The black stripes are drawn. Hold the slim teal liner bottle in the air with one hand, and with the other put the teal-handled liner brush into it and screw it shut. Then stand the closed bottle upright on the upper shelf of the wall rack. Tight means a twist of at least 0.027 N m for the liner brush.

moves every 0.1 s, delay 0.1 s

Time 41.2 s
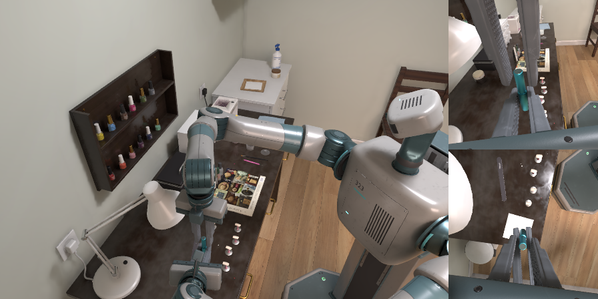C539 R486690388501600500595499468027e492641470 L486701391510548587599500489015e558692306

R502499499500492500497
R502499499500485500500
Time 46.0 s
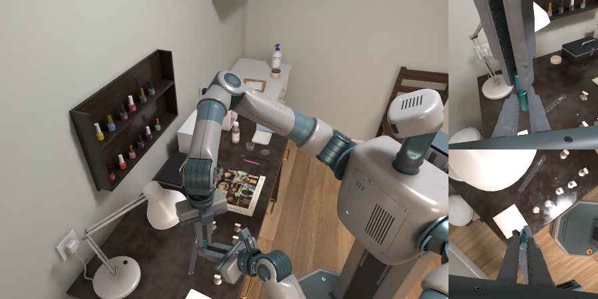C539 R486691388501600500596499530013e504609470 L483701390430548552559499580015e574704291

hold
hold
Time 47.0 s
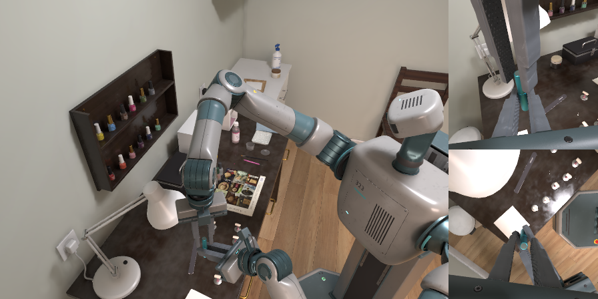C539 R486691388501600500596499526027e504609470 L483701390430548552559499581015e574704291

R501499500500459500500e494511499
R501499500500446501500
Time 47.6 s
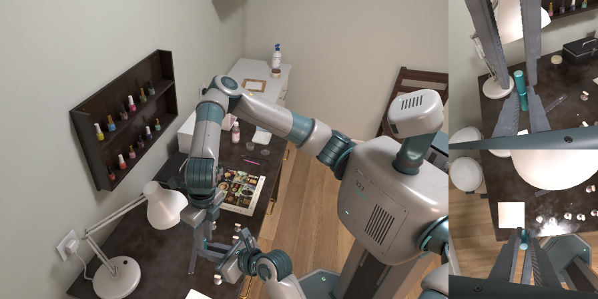C539 R486691387496600496540505591027e501616475 L483701390430548552559499581015e574704291

R501497499491438523500
R500498498492439527500
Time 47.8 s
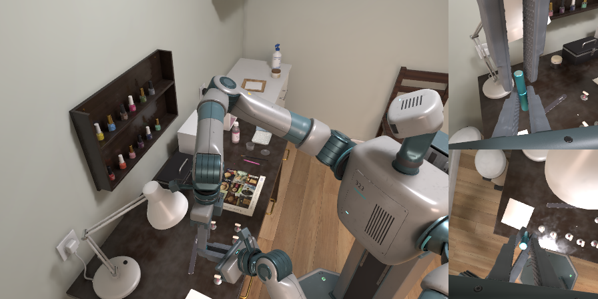C539 R486690387488599488502513599027e501618482 L483701390430548552559499580015e574704291

R500499498494441531500e503517540
R499500498495449531495
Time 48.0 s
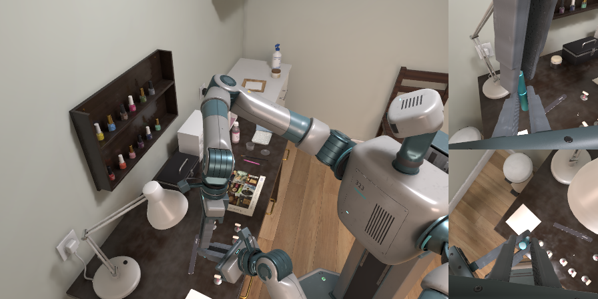C539 R485690387478595477464514592027e501621489 L483701390430548552559499580015e574704291

R500500497495463528500
R500500497494478521500
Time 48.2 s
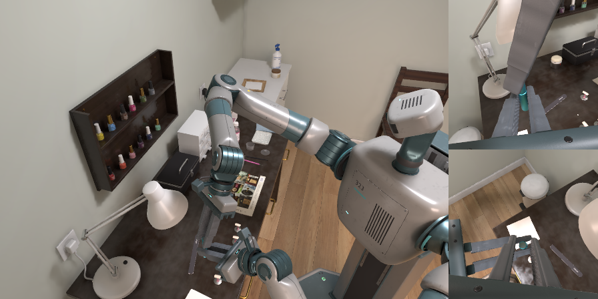C539 R485691387467587463431505573022e502624495 L483701390430548552559499580015e574704291

R501500497494490513500
R501500498495496507492
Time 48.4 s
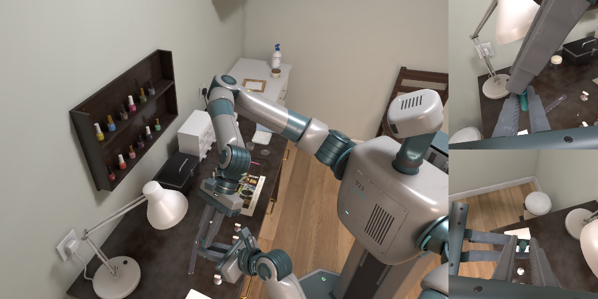C539 R485691386463583458426501567022e502626499 L483701390430548552559499581015e574704291

hold
R501499499499500501494
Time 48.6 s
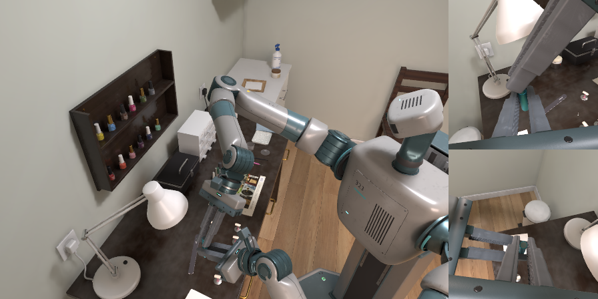C539 R485691386461580455425500566014e502627500 L483701390430548552559499581015e574704291

hold
hold
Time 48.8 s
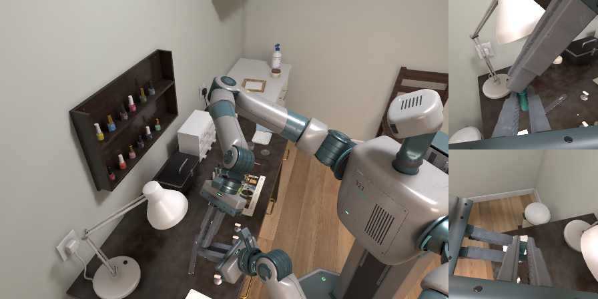C539 R485691386460580455425500566012e502627500 L483701390430548552559499581015e574704291

hold
R502499500500500500495
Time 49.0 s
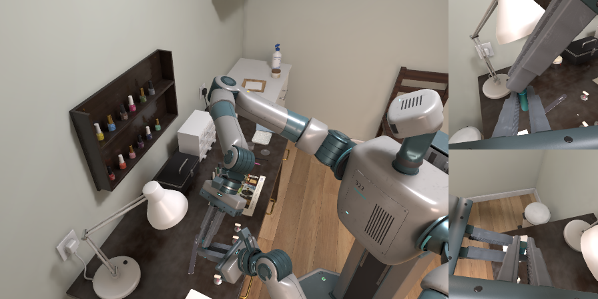C539 R485691386460580455425500566012e502627500 L483701390430548552559499580015e574704291

hold
hold
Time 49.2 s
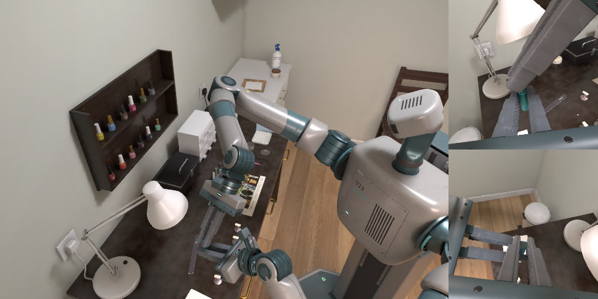C539 R485691386460580455425500566012e502627500 L483701390430548552559499580015e574704291

hold
hold
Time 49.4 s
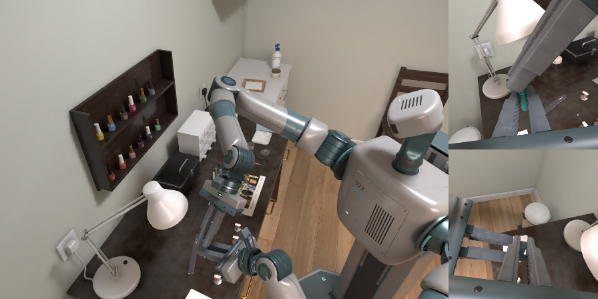C539 R485691386460580455425500566012e502627500 L483701390430548552559499580015e574704291

hold
hold
